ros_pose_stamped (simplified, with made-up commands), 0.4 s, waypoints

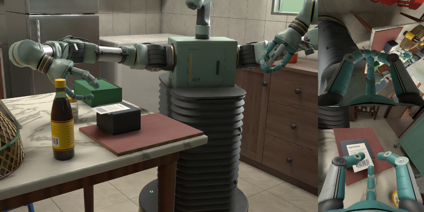R 433 -485 164, 10 87 -47, 96 -21 -18, 34, tips 0 -25 147, 22 12 146, -22 13 147. L 465 96 231, 0 -60 -80, 87 -40 30, 0, tips 0 7 146, 7 -4 147, -7 -5 147. Base. Camera 1652 -496 453, -94 18 -27, 18 98 2
right_pose: {position: {x: 0.4328, y: -0.4846, z: 0.1641}, orientation: {x: -0.695, y: -0.504, z: -0.345, w: 0.379}}
right_gripper: {position: 0.0336}
right_thumb: {thumb_x: 0.0000, thumb_y: -0.0246, thumb_z: 0.1470}
right_index: {index_x: 0.0215, index_y: 0.0123, index_z: 0.1463}
right_middle: {middle_x: -0.0216, middle_y: 0.0126, middle_z: 0.1465}
left_pose: {position: {x: 0.4649, y: 0.0963, z: 0.2305}, orientation: {x: 0.820, y: 0.476, z: -0.158, w: 0.274}}
left_gripper: {position: 0.0000}
left_thumb: {thumb_x: 0.0000, thumb_y: 0.0066, thumb_z: 0.1463}
left_index: {index_x: 0.0068, index_y: -0.0044, index_z: 0.1468}
left_middle: {middle_x: -0.0066, middle_y: -0.0045, middle_z: 0.1466}
base: {forward: 0.0000, left: 0.0000, turn_left: 0.000}

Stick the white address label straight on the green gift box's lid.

right_pose: {position: {x: 0.4349, y: -0.4943, z: 0.1092}, orientation: {x: -0.702, y: -0.491, z: -0.342, w: 0.386}}
right_gripper: {position: 0.0335}
right_thumb: {thumb_x: 0.0000, thumb_y: -0.0245, thumb_z: 0.1470}
right_index: {index_x: 0.0219, index_y: 0.0124, index_z: 0.1464}
right_middle: {middle_x: -0.0211, middle_y: 0.0129, middle_z: 0.1466}
left_pose: {position: {x: 0.4650, y: 0.0964, z: 0.2304}, orientation: {x: 0.820, y: 0.476, z: -0.158, w: 0.275}}
left_thumb: {thumb_x: 0.0000, thumb_y: 0.0032, thumb_z: 0.1445}
left_index: {index_x: 0.0022, index_y: -0.0020, index_z: 0.1444}
left_middle: {middle_x: -0.0017, middle_y: -0.0023, middle_z: 0.1438}
base: {forward: 0.0001, left: 0.0000, turn_left: 0.000}
